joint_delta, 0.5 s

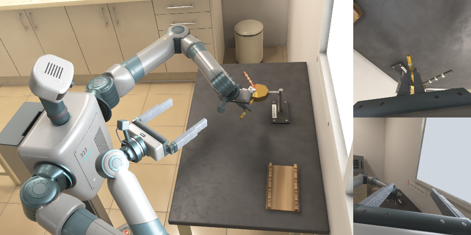R joints 71 18 -20 144 -119 86 41, 475 13 530, 53 85 -7, 85 -53 -1, 128. L joints 91 66 -98 118 57 -94 -52, 586 486 125, 29 43 -85, -94 29 -18, 9. Torso joints 770. Camera 756 -731 1257, -28 68 -68, 96 25 -15

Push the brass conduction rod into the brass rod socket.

R500499499499499500500500 L498513502478497518470491
